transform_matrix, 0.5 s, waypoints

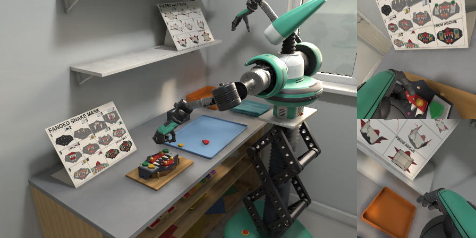R 508 -334 570, 0 0 -100, 99 10 0, 96, tips 15 -12 123, 21 106 124, 4 106 125, -13 107 122, -28 104 102. L 355 521 110, 1 1 -100, -49 -87 -1, 21, tips 17 -21 107, 17 -72 108, 6 -43 74, -10 -40 66, -22 -39 60. Base. Camera -637 1414 827, 65 -65 -40, -71 -70 -2
right matrix: -0.102 0.995 -0.001 0.508 0.995 0.102 -0.002 -0.334 -0.002 -0.001 -1.000 0.570; gripper: 0.096; thumb: 0.015 -0.012 0.123; index: 0.021 0.106 0.124; middle: 0.004 0.106 0.125; ring: -0.013 0.107 0.122; little: -0.028 0.104 0.102
left matrix: 0.870 -0.493 0.005 0.355 -0.493 -0.870 0.007 0.521 0.001 -0.009 -1.000 0.110; gripper: 0.021; thumb: 0.017 -0.021 0.107; index: 0.017 -0.072 0.108; middle: 0.006 -0.043 0.074; ring: -0.010 -0.040 0.066; little: -0.022 -0.039 0.060
base: 0.000 0.000 0.000

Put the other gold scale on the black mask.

right matrix: -0.102 0.995 -0.002 0.509 0.995 0.102 -0.002 -0.333 -0.002 -0.002 -1.000 0.570
left matrix: 0.470 -0.883 0.007 0.400 -0.883 -0.470 -0.010 0.402 0.012 -0.002 -1.000 0.094; gripper: 0.022; thumb: 0.016 -0.022 0.107; little: -0.021 -0.039 0.060
